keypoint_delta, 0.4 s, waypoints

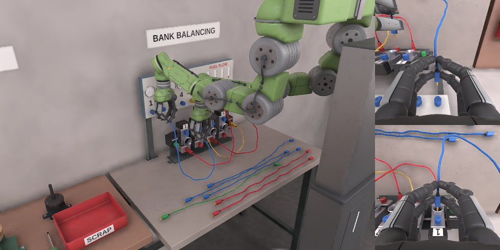R 49 623 1169, 0 100 0, -79 0 -61, 0, tips 18 -5 147, 18 8 148, -18 11 146, -18 -11 146. L -112 532 1174, 0 100 0, -82 0 -57, 0, tips 19 4 147, 18 -11 148, -18 -12 146, -18 11 146. Base. Camera 1590, -1 43 90, 100 3 0

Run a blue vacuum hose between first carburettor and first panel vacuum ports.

R485525521499499500499499500t500529480i500459469m500463475r500536476 L484499521t500470481i500542470m500537476r500463476 B500500500
